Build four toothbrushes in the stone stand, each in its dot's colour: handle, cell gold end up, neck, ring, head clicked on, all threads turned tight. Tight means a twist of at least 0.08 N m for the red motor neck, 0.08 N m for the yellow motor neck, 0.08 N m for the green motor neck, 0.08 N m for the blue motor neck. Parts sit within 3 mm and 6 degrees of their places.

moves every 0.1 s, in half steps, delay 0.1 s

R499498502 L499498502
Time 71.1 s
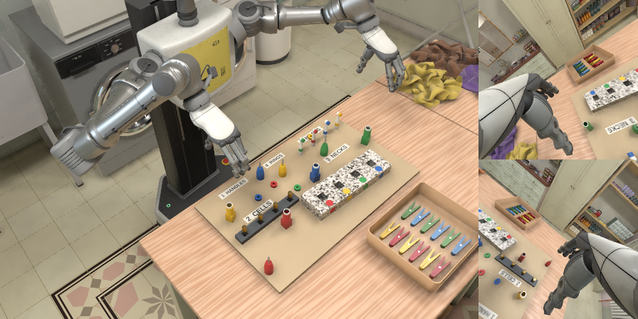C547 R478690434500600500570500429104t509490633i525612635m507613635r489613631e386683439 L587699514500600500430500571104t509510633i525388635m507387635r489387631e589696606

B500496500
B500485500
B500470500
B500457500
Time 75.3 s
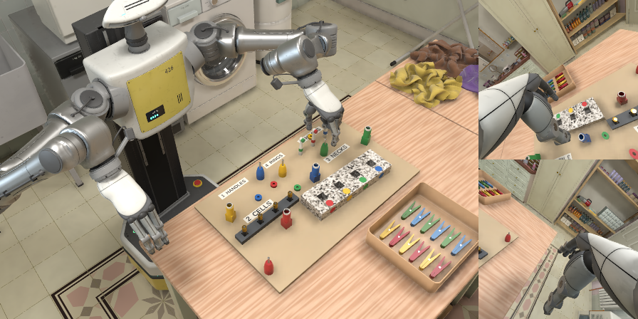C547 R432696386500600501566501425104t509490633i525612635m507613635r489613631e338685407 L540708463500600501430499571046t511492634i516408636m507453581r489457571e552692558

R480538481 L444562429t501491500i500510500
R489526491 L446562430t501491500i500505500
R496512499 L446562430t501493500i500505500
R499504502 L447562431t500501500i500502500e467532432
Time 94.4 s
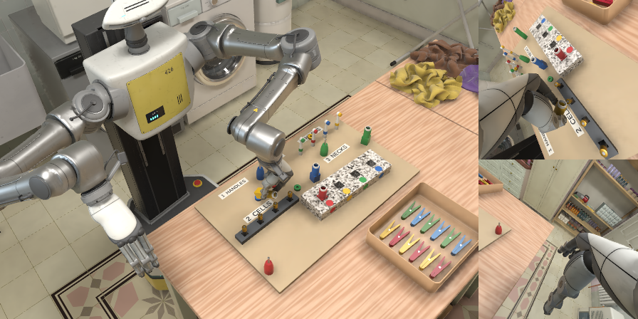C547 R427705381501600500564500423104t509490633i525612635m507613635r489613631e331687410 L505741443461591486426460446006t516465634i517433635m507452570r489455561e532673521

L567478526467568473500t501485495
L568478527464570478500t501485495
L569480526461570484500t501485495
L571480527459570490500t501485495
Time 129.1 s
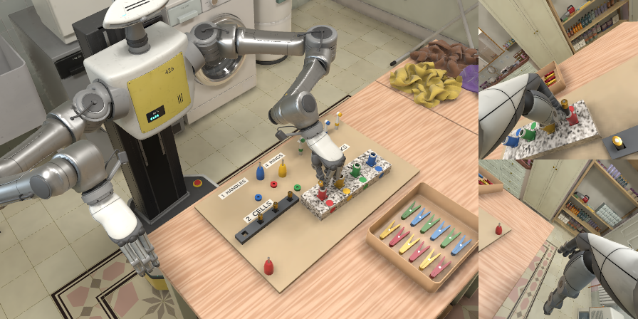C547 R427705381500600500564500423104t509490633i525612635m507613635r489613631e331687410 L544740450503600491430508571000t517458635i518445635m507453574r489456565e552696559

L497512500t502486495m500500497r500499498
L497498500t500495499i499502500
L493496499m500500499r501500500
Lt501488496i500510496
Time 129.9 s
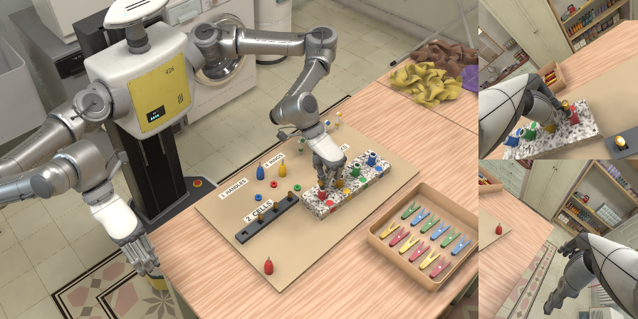C547 R428705381500600500564500423104t509490633i525612635m507613635r489613631e331687410 L545740450503600491429508570000t517456635i522446636m507452571r489455563e552696559

L488490498t501487496m500500499r501500500
L493482499t501487496i502513496r500499498
L496468499t501487496i503515494m500500497
L496460499t502487495m500499498r500499498
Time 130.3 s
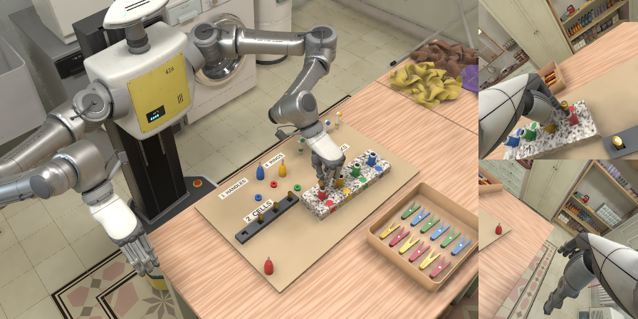C547 R427705381500600500564500423104t509490633i525612635m507613635r489613631e331687410 L544738450503600491430508571000t517456635i518445635m507452570r489454563e552696559

L497462500t501492498i501506498m500500501r500500501
L499472502t501487496i500511496m500500501r500500501
L500482503t502487495i501512495m500500499r500500499
L502490504t501490497i502510497r500500499
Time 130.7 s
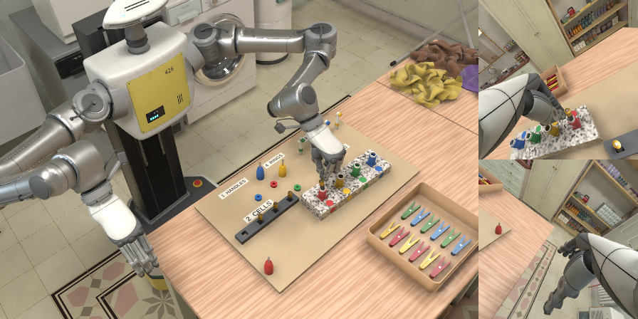C547 R427705381500600500564500423104t509490633i525612635m507613635r489613631e331687410 L544732449503600491430508571000t517456635i518445636m507452570r489454563e552692558

Lt501490497m500500501
Lt501487495i502512495m500500501
Lt501490496i501511496m500499500
Lt501490496m500500499r500500499
L496498502t502493497i501507497m500500498r500499499
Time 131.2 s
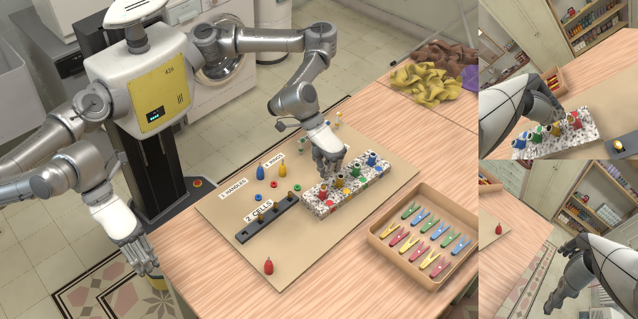C547 R427705381500600500564500423104t509490633i525612635m507613635r489613631e331687410 L544731450503600491430508571000t517456634i519445636m507452570r489454562e552692558

L484498497t500500499i500500499m500501502r500501502
L469498490502500501500t498510500i499488501m500500506r500501506
L450500482t497515500i498483501m500501511r500504508
L432500476504500501500i498485500r500502507e484494443
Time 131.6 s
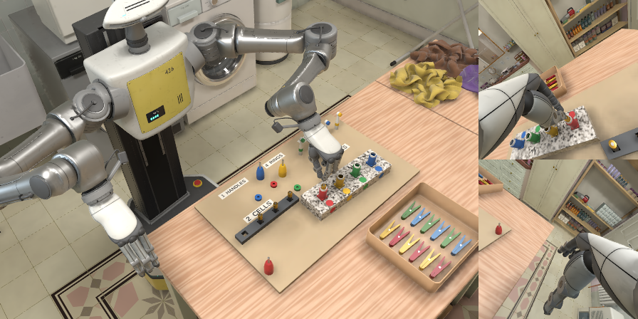C547 R427705381500600500564500423104t509490633i525612635m507613635r489613631e331687410 L541731449502600492430508571000t517458634i518442635m507452572r489455564e551692556

L417504472504500501500m500501504r500501505e481494435
L409508470504500501500m500500501e474500425
L407518468504500501500e469508421
L410524468506500502500e468508425
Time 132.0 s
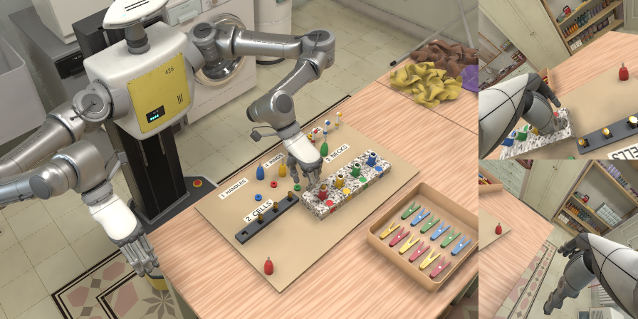C547 R427705381500600500564500423104t509490633i525612635m507613635r489613631e331687410 L525732442502600494430505571015t515471634i516427635m507453580r489457571e547691544

L410526468506502502500
L413528471
L422534475504500501500t500499500
L438536481
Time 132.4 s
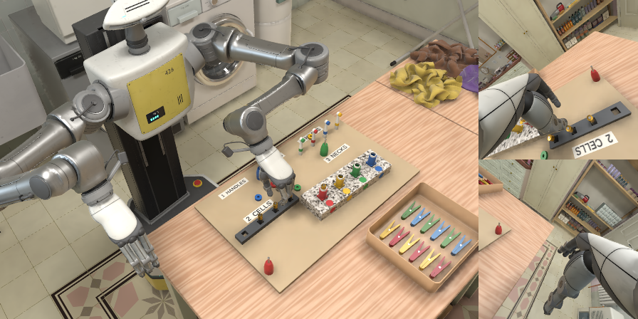C547 R427705381500600500564500423104t509490633i525612635m507613635r489613631e331687410 L506738435501600498430502571015t515472634i516427635m507453580r489457572e540693528

L463532488502500501500
L483526496
hold
hold
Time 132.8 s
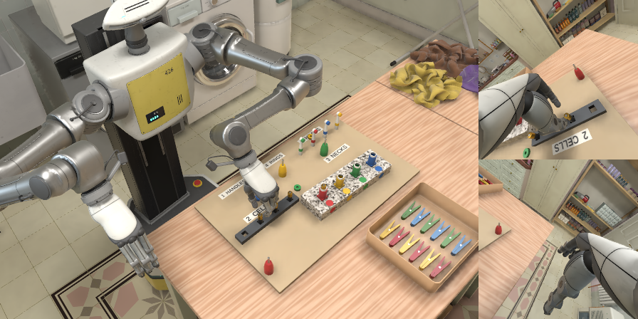C547 R427705381500600500564500423104t509490633i525612635m507613635r489613631e331687410 L497745432500600500430500571014t515471634i516427635m507453580r489457572e536697521

L500498503
hold
L499500502
L500506503
L500516503
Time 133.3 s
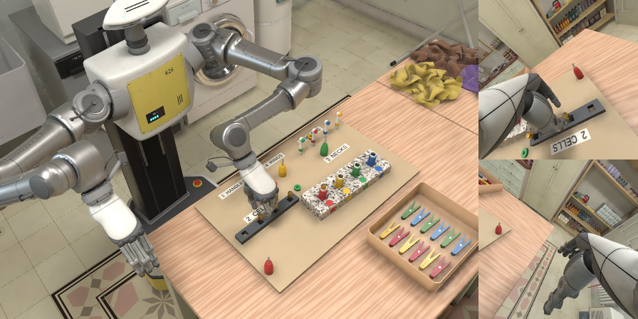C547 R427705381500600500564500423104t509490633i525612635m507613635r489613631e331687410 L497746432500600500430500571014t515471634i516427635m507453580r489457572e535698521

L502524501
L502524501e498514499
L500520503e498510499
L499512504e498508499
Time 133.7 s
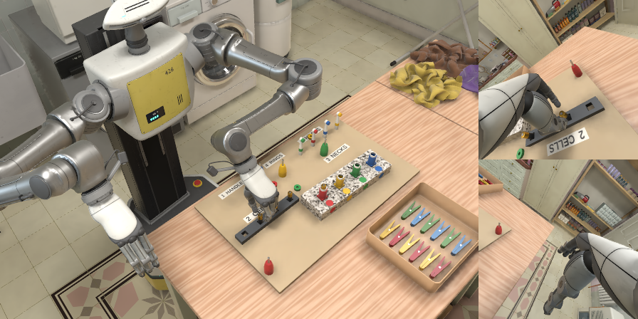C547 R427705381500600500564500423104t509490633i525612635m507613635r489613631e331687410 L497750432500600500430500571014t515471634i516427635m507453580r489457572e535701521

L499506504e498506499
hold
L500498503
hold
